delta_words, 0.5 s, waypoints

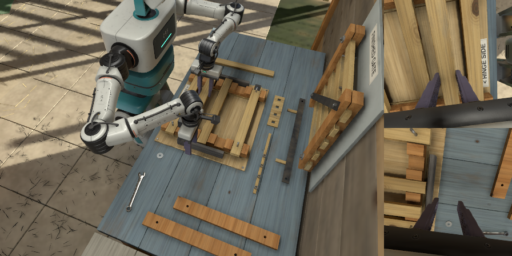R -1 895 558, 0 100 0, -37 0 -93, 48. L 64 943 890, 0 100 0, -93 0 37, 39. Base. Camera 1023, 0 81 58, 100 0 0

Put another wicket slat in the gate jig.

R right 0 close 1 L down 11 near 1 tipaway 0 close 11 B500500500
